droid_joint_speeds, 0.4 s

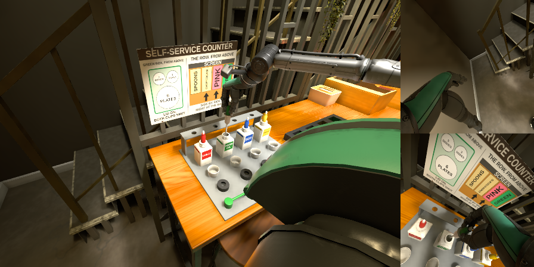R joints 59 111 -59 112 82 -52 32, 387 -534 225, 3 1 -100, 93 -37 2, 9, tips 15 34 124, 24 58 126, 6 58 126, -10 42 56, -22 41 51. L joints 22 117 25 99 117 -93 20, 325 375 537, 0 0 -100, -100 0 0, 96, tips 15 12 123, 21 -106 124, 4 -106 125, -13 -107 122, -28 -104 102. Torso joints 400. Base. Head -45 36. Camera 67 -62 525, 57 -57 -59, -71 -71 1

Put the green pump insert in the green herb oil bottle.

[-0.15, -0.04, -0.27, 0.02, -0.28, 0.35, 0.22, 1.00, 0.000, 0.000, 0.000, 0.000, 0.000, 0.000, 0.000, 0.000, 0.000, 0.000, 0.000, 0.000, 0.000, 0.000, 0.000, 0.00, 0.00, 0.00, 0.00, 0.00, 0.00, 0.00, 0.00, 0.000, 0.000, 0.000, 0.000, 0.000, 0.000, 0.000, 0.000, 0.000, 0.000, 0.000, 0.000, 0.000, 0.000, 0.000, 0.000, 0.000, 0.000, 0.000, 0.00, 0.00]
